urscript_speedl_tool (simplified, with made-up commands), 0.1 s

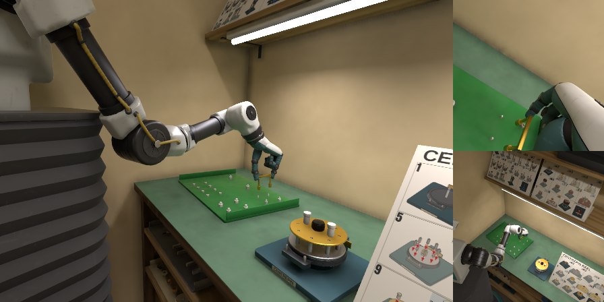R 136 230 804, 0 100 0, 91 0 42, 31, tips 15 14 125, 16 74 125, 7 45 63, -10 43 55, -22 41 51. Base. Camera 323, 1 19 98, 100 -4 0

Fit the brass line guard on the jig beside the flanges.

speedl(in_tool([-0.197, -0.094, -0.019, -0.01, 0.01, 0.68]), a=5)
rq_move(213)
set_thumb([0.000, 0.000, 0.000])
set_index([0.000, 0.000, 0.000])
set_middle([0.000, 0.000, 0.000])
set_ring([0.000, 0.000, 0.000])
set_little([0.000, 0.000, 0.000])
set_base([0.000, 0.000, 0.00])
